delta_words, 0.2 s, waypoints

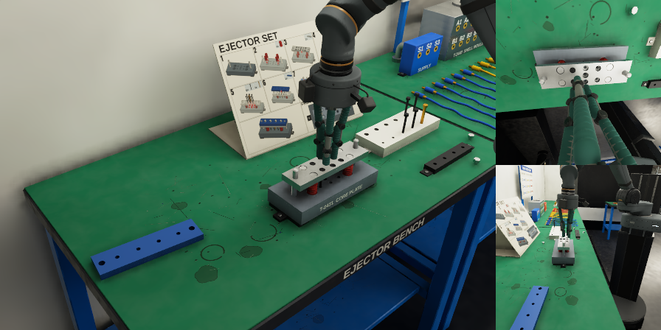R 174 596 921, 1 100 1, 19 -1 98, 19. Base. Camera 722, 0 56 83, 100 0 0

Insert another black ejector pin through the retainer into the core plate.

R right 30 up 10 away 33 tipaway 0 open 7 B500500500
